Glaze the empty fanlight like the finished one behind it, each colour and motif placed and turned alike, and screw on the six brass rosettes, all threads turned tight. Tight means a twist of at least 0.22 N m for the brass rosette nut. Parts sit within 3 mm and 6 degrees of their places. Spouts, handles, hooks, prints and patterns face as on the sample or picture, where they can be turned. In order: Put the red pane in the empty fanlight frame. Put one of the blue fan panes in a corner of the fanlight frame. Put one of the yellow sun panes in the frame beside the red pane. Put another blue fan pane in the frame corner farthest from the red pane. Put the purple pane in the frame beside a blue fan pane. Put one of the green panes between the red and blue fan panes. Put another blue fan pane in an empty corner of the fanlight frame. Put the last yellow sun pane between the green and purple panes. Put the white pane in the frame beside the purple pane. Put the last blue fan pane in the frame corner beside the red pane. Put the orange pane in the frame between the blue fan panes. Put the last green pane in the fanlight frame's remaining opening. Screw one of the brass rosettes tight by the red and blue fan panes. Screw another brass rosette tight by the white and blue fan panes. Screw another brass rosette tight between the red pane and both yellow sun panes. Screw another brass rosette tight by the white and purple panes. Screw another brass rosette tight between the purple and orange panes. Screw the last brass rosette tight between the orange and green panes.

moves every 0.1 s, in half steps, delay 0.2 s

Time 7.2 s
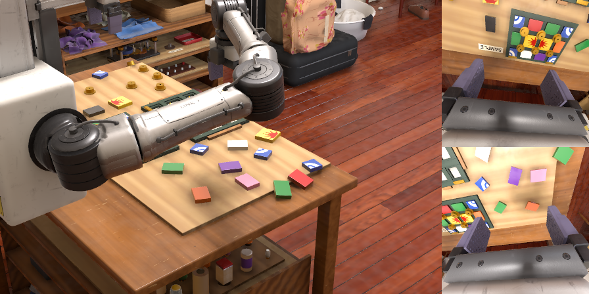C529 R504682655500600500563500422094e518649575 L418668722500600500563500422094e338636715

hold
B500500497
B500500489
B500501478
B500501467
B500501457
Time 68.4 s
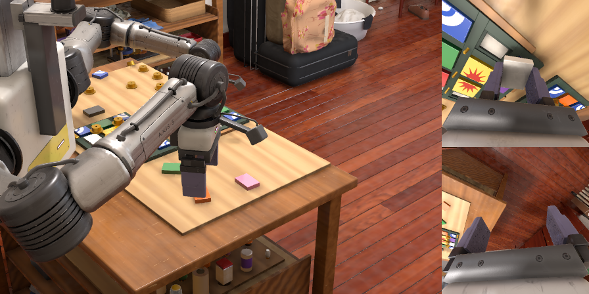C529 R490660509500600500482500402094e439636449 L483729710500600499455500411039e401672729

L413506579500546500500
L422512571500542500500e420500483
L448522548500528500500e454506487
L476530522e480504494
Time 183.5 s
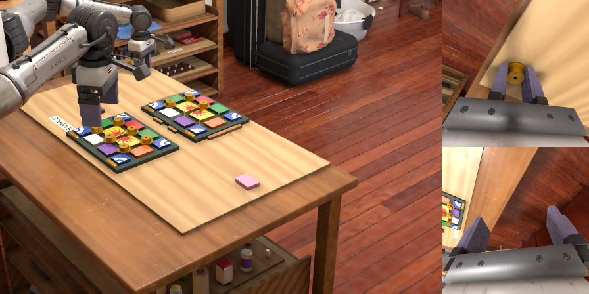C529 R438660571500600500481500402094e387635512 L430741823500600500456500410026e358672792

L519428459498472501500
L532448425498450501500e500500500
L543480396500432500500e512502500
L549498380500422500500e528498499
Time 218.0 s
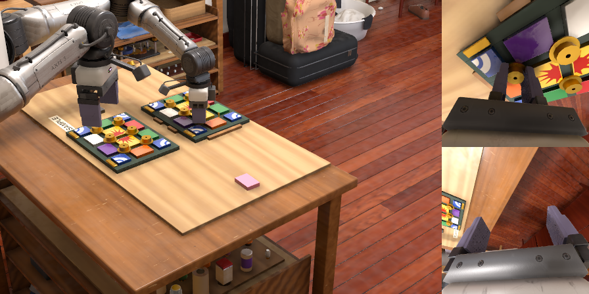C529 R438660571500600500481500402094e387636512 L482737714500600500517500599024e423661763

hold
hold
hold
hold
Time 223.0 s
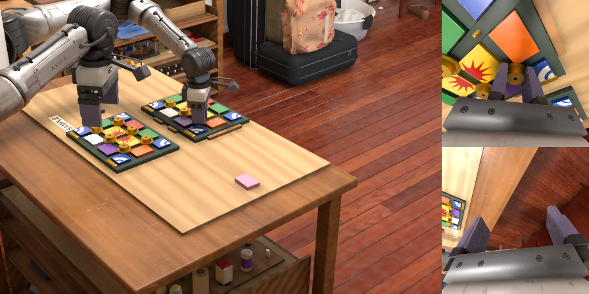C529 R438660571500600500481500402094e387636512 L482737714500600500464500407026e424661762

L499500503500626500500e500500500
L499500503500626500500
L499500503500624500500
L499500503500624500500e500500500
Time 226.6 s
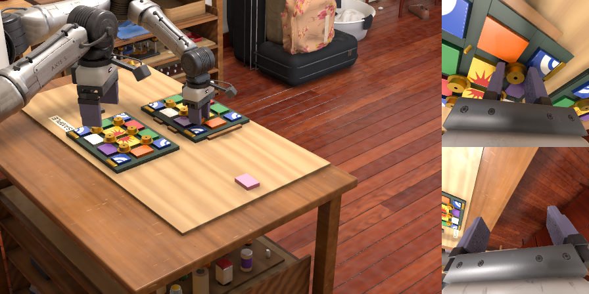C529 R438660571500600500481500402094e387636512 L482737714500600500470500405034e423661763

L500500500500374500500
L500500500500374500500e502494496
L498502501500376500500
L500498500500376500500
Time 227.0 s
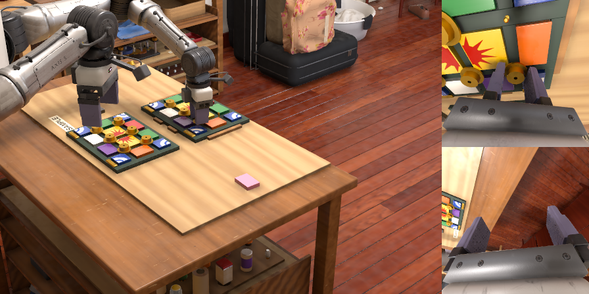C529 R438660571500600500481500402094e387636512 L482737714500600500556500417034e424660762

L500496500499376498500e500492500
L500500500500386500500
L500500500500404500482
L500502500500442500500
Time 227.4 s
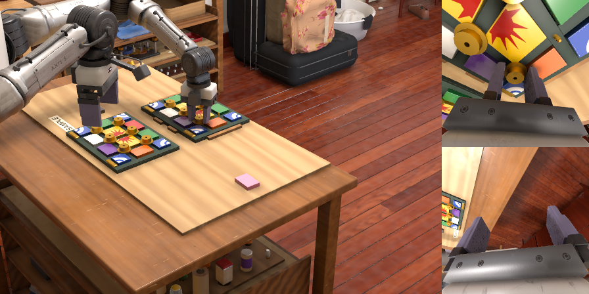C529 R438660571500600500481500402094e387636512 L482737714500600500600500500034e424659762

hold
hold
hold
hold
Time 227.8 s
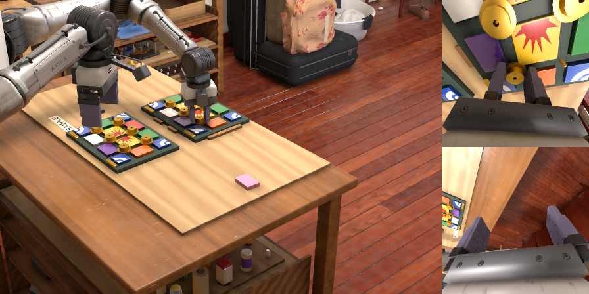C529 R438660571500600500481500402094e387636512 L482737714500600500597500526027e424660762

hold
hold
L500500500500544500500
L500500500500590500500e500498500
L500500500500616500500
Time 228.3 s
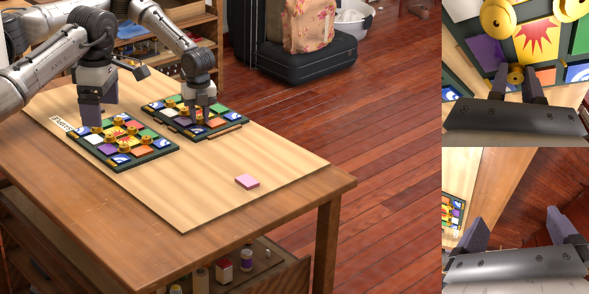C529 R438660571500600500481500402094e387636512 L482737714500600500599500515026e424660762

L500500500500622500500
L500500500500624500500e500502500
L500500500500626500500
L500500500500626500500e498496501
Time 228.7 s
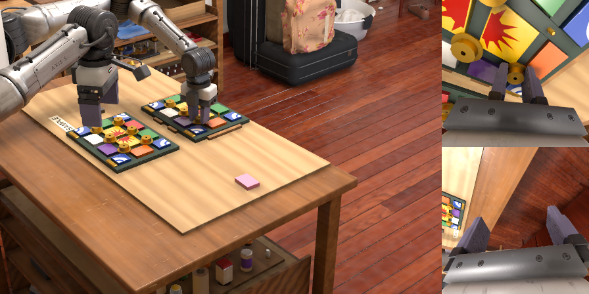C529 R438660571500600500481500402094e387636512 L482737714500600500576500435026e424660762

L498500501500626500500
L498500501500626500500
L498500501500626500500e500500500
L498500501500624500500
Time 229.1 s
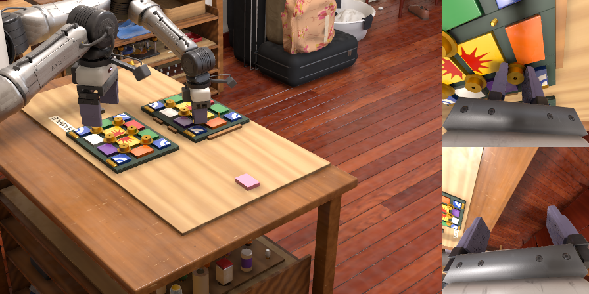C529 R438660571500600500481500402094e387636512 L482737714500600500496500400026e423661763

L498500501501624502500
L498500501501626502500
L499500503500626500500e500500500
L499500503500624500500
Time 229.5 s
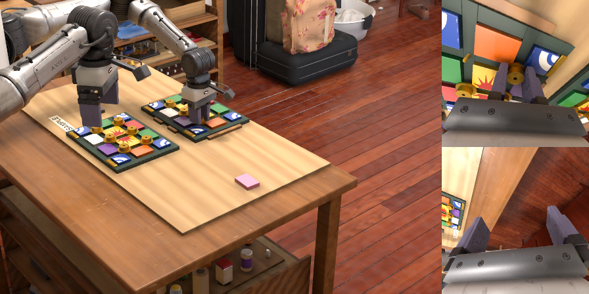C529 R438660571500600500481500402094e387636512 L482737714500600500419500441026e423661763

L499498503500624500500
L499498503500626500500e500500500
L499498503500626500500
L502498503500626500500
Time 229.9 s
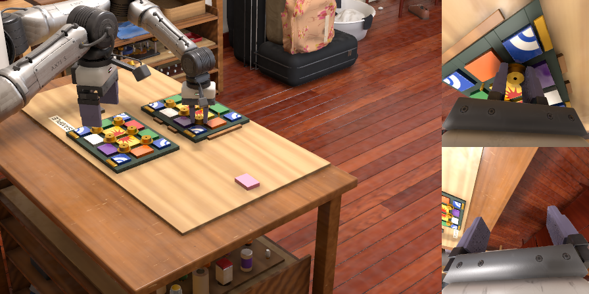C529 R438660571500600500481500402094e387636512 L482737714500600500403500526026e423661763

L502498503500624500500e498496501
L502498503500624500500
L501498502500624500500
L501498502499614498500e500500500
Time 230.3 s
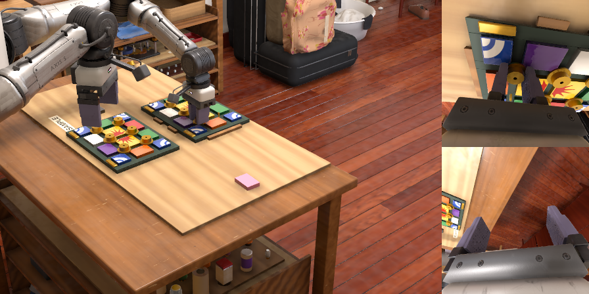C529 R438660571500600500481500402094e387636512 L482737714499600500471500596026e423661763

L501498502499596498510
L501498502500558500508
hold
hold
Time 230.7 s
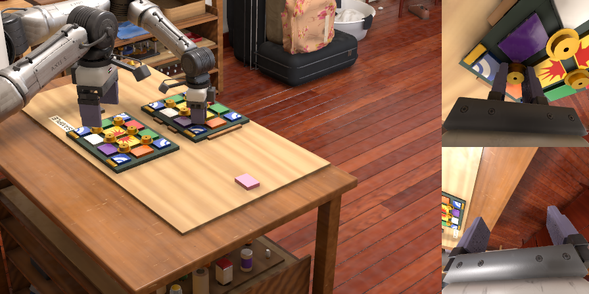C529 R438660571500600500481500402094e387636512 L482737714500600500525500597032e423662763

hold
hold
hold
L500500500499458498500
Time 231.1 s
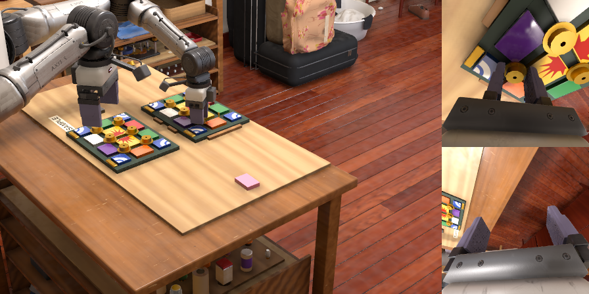C529 R438660571500600500481500402094e387636512 L482737714499600500526500597034e423662763

L500500500500416500500
L500500500500392500500e500498500
L502500499500388500500
L502500499500384500500e504492495
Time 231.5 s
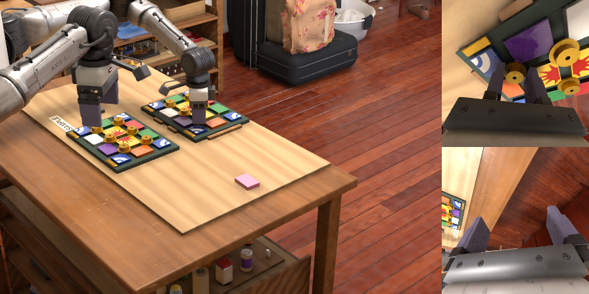C529 R438660571500600500481500402094e387636512 L482737714500600500478500598034e423662763

L500502500500384500500
L500498500502384499500
L500498500500384500500
L500500500500384500500e500498500
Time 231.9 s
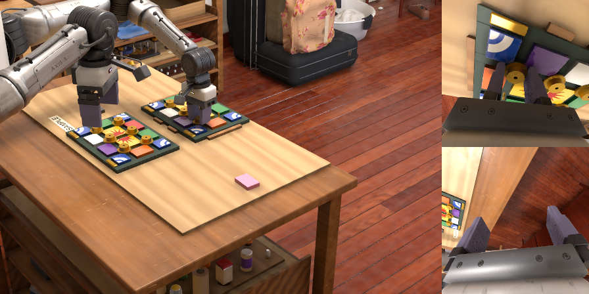C529 R438660571500600500481500402094e387636512 L482737714500600500413500550034e423661763

L500500500500384500500
L500500500500384500500e504492495
L500502500500384500500
L500500500500384500500
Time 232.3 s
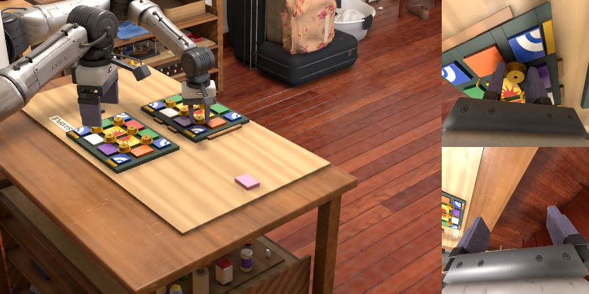C529 R438660571500600500481500402094e387636512 L482737714500600500405500469034e423661763

L500500500500384500500
L500500500500384500500e500498500
L500500500500384500500
L500498500500384500500e500496500
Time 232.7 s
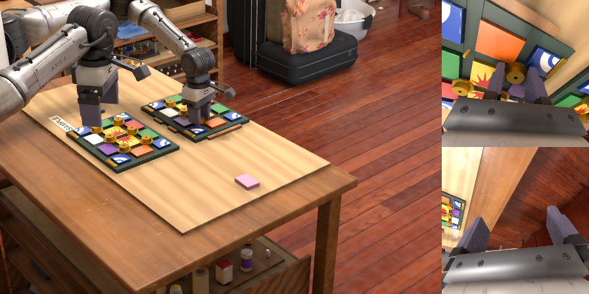C529 R438660571500600500481500402094e387636512 L482737714500600500459500409034e423661763

L500500500500384500500e500496500
L500500500500384500500
L500502500500382500500e502496496
L500500500500384500500
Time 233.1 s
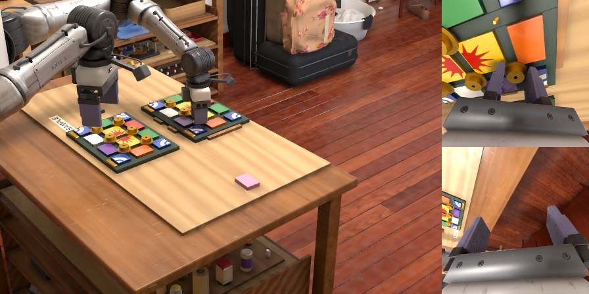C529 R438660571500600500481500402094e387636511 L482737714500600500541500409034e424660762

L500498500500384500500
L500498500499384498500e502494499
L500502500500386500500
L500500500500396500500
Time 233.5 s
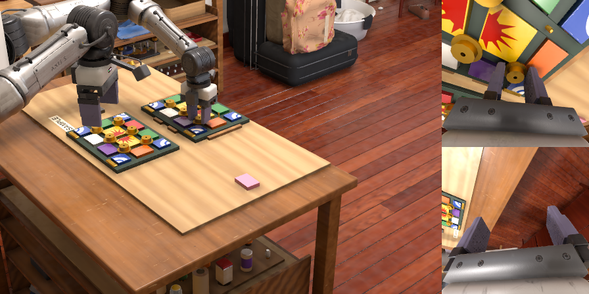C529 R438660571500600500481500402094e387636512 L482737714500600500595500469034e424660762

L500500500500412500482
L498500501500446500500
hold
hold
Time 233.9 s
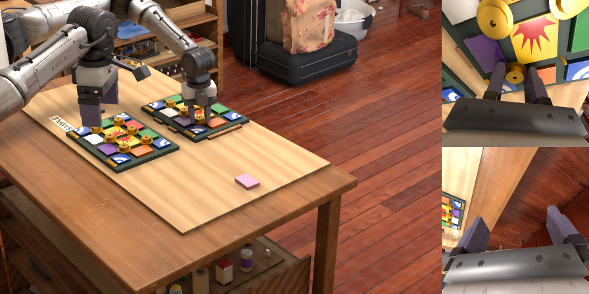C529 R438660571500600500481500402094e387636512 L482737714500600500596500529033e424660762

L502500499500500500500
hold
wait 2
L502500499500542500500e502494496
L502500499500582500500
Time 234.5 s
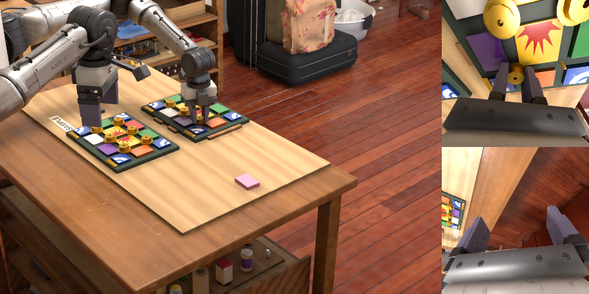C529 R438660571500600500481500402094e387636512 L482737714500600500595500531024e424660762

L502500499500606500500
L500500500500612500500e500498500
L500500500500614500500
L499500498500614500500
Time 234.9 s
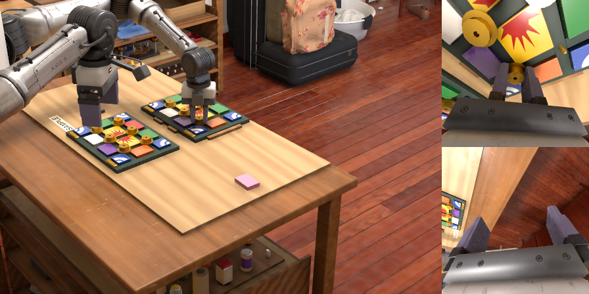C529 R438660571500600500481500402094e387637512 L482737714500600500597500474024e424660762

L499500498500614500500
L499500498500614500500e500500500
L497500499500614500500
L498500501500614500500
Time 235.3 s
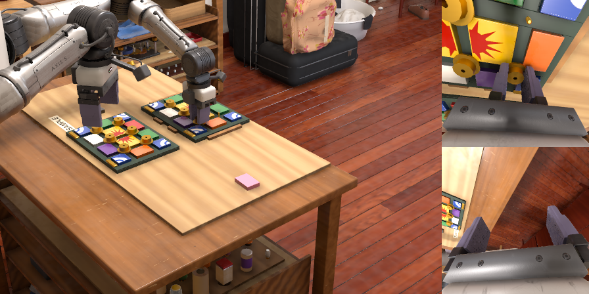C529 R438660571500600500481500402094e387636512 L482737714500600500547500412024e424660762

L498500501500614500500e500498500
L498500501500614500500
L498498501500614500500
L498498501501614502500
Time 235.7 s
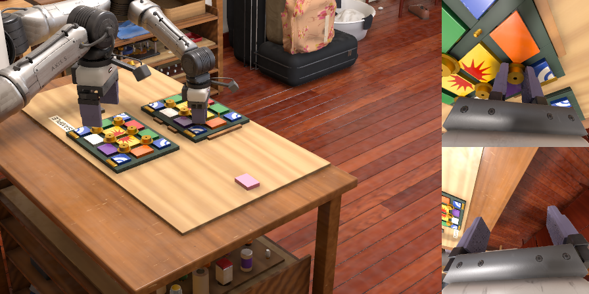C529 R438660571500600500481500402094e387636512 L482737714500600500468500405024e424660762

L499498503501612502500e498498501
L499498503500614500500
L499498503500614500500
L499498503500614500500e500498500
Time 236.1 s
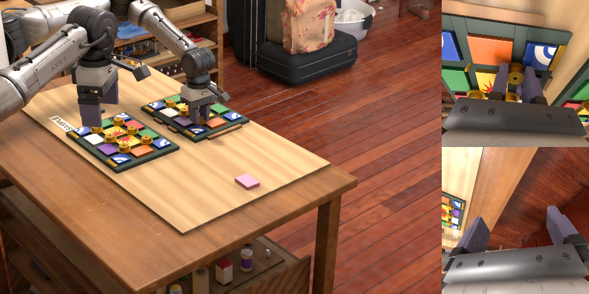C529 R438660571500600500481500402094e387636512 L482737714500600500409500459024e423661763

L500498504500614500500
L500498504500614500500
L500498504502606499500e500500500
L500498500500590500500
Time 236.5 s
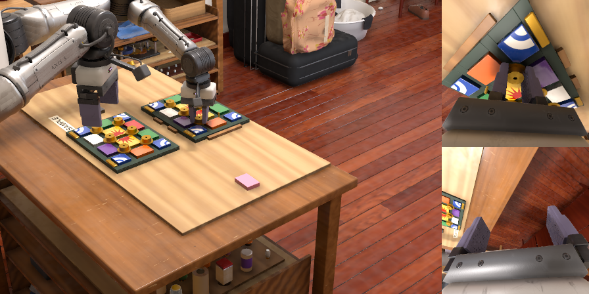C529 R438660571500600500481500402094e387636512 L482737714500600500411500546026e423662763

L499500498500554500500
L498500501500522500500
hold
hold
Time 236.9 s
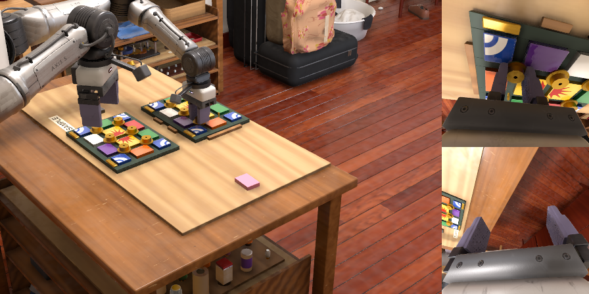C529 R438660571500600500481500402094e387636512 L482737714500600500438500578026e423662763

L500500500500500500510
L500500500500500500508
hold
hold
L500496500500500500496
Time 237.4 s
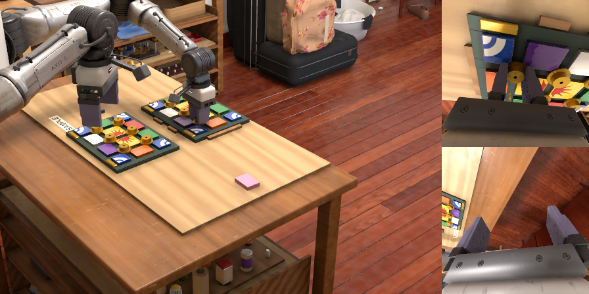C529 R438660571500600500481500402094e387636512 L482737714500600500438500579033e423662763

L499480503
L495464510499496498500
L478460540496484498500
L461466573495472496500
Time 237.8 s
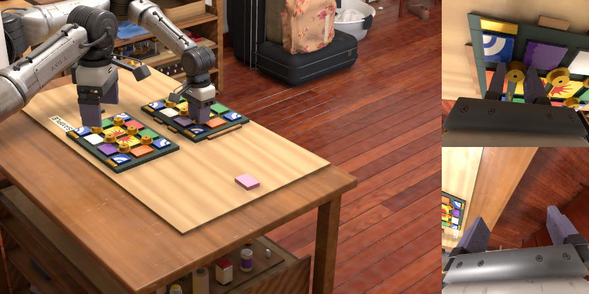C529 R438660571500600500481500402094e387636512 L482733715500600500438500578032e422660764

L448482600493464497500
L443494608491460497500
L443500611491458497500
L442500609491460497500
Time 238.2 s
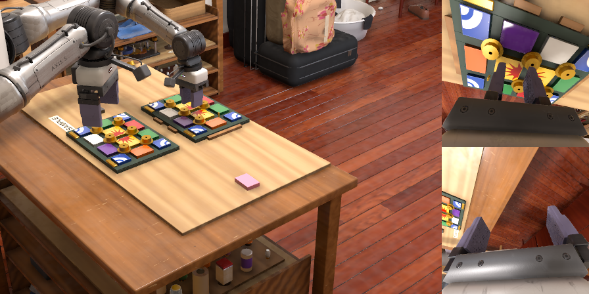C529 R438660571500600500481500402094e387636512 L473729730503600496423505564032e404662778

L442500609489460498500
L443500611489458498500
L441502612489458498500
L441502612488460500500e396530519
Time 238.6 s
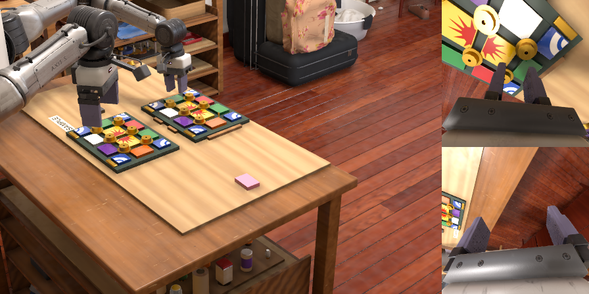C529 R438660571500600500481500402094e387636512 L461729753508599490408511538032e380667789

L443500611488460500500e404530514
L443500608487460499500e414528507
L443500611488460500500e421520503
L443500611487460501500e433518500
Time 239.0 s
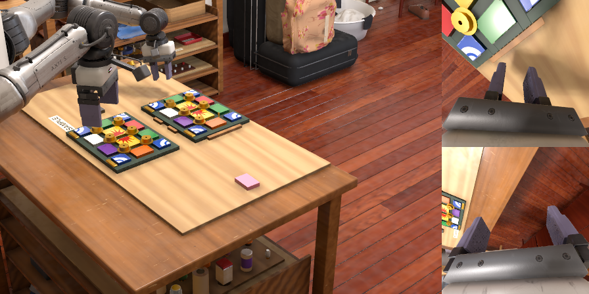C529 R438660571500600500481500402094e387636512 L449729776513598484401514508032e360672792

L443498611485460503500e446520497
L443500611485460503500
L443500611485460503500
L443500611486460504500
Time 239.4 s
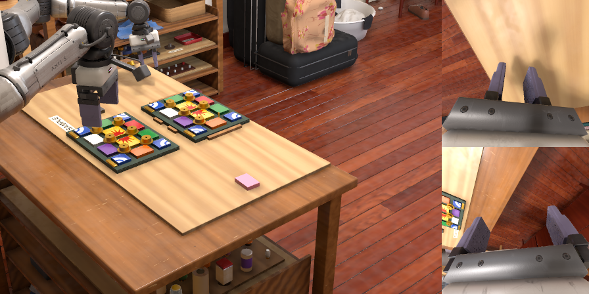C529 R438660571500600500481500402094e387636512 L436728799517596478403512478032e348676791

L443498611486462504500
L444500609484462505500e504506500
L445502607484462505500
L450504596484466505500
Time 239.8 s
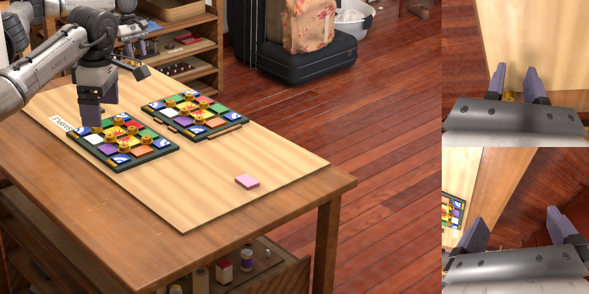C529 R438660571500600500481500402094e387636512 L424728822522594473413506451032e345677791

L464512570491476504500
L483520540495486503500
L495518515
hold
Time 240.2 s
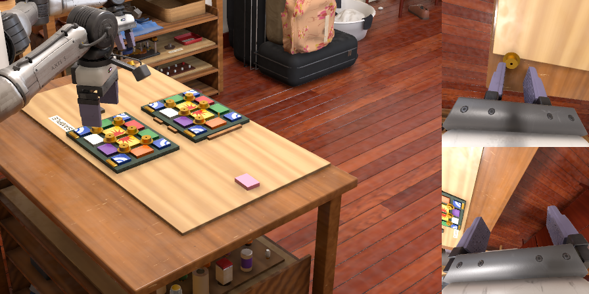C529 R438660572500600500481500402094e387636512 L414730840526592469426498433032e351677791

hold
hold
L506518494
L513536487501500497500
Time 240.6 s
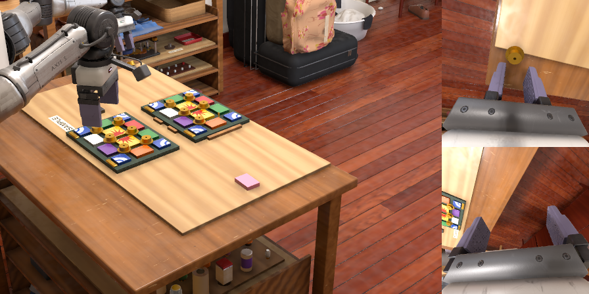C529 R438660571500600500481500402094e387636512 L414732841525592469427497432032e352677791

L517546482
L515544483500500500485
L511534488500500500500
L507520493
